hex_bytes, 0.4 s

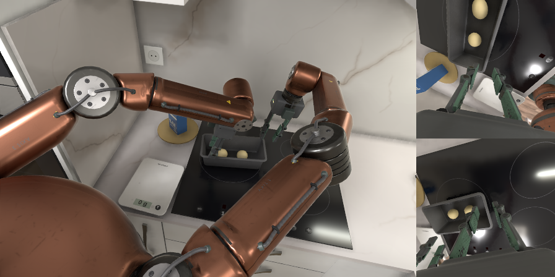R 259 655 716, -17 98 6, 98 17 -7, 38. L 45 652 634, -19 96 18, -6 17 -98, 38. Camera 1676, 3 69 72, 100 -4 0

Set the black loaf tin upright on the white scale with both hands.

7F47F2965800800800B938237FD972800800800B93
